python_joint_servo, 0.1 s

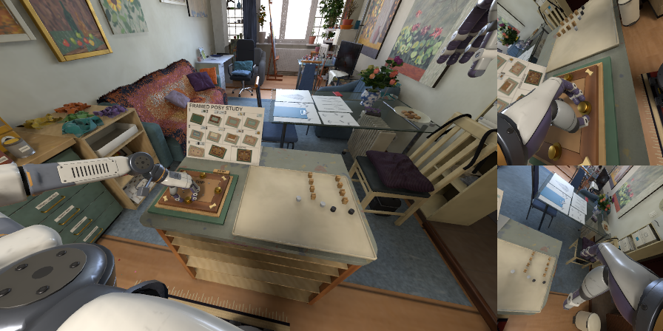R joints 125 30 -80 74 -94 98 -137, 590 -161 543, 0 0 -100, 100 0 0, 96, tips 15 -12 123, 21 106 124, 4 106 125, -13 107 122, -28 104 102. L joints 65 97 -89 109 117 -39 -55, 398 433 60, -1 1 -100, -67 74 1, 31, tips 15 -24 124, 23 -70 125, 6 -70 125, -10 -41 63, -21 -40 57. Torso joints 719. Base. Head 25 41. Camera 126 35 598, 68 32 -66, 42 -91 0
right.servo_j([2.185, 0.526, -1.404, 1.287, -1.639, 1.707, -2.386])
right.gripper.move(0.096)
right.move_thumb(0.015, -0.012, 0.123)
right.move_index(0.021, 0.106, 0.124)
right.move_middle(0.004, 0.106, 0.125)
right.move_ring(-0.013, 0.107, 0.122)
right.move_little(-0.028, 0.104, 0.102)
left.servo_j([1.128, 1.691, -1.556, 1.898, 2.039, -0.685, -0.960])
left.gripper.move(0.031)
left.move_thumb(0.015, -0.024, 0.124)
left.move_index(0.023, -0.070, 0.125)
left.move_middle(0.006, -0.070, 0.125)
left.move_ring(-0.010, -0.041, 0.063)
left.move_little(-0.021, -0.040, 0.057)
torso.move(0.719)
base.move(0.000, 0.000, 0.000)
head.move(0.433, 0.720)

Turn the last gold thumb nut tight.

right.servo_j([2.187, 0.523, -1.404, 1.281, -1.639, 1.709, -2.390])
left.servo_j([1.092, 1.742, -1.553, 2.004, 1.762, -0.522, -0.486])
left.gripper.move(0.030)
left.move_ring(-0.010, -0.040, 0.065)
left.move_little(-0.021, -0.039, 0.058)
torso.move(0.717)
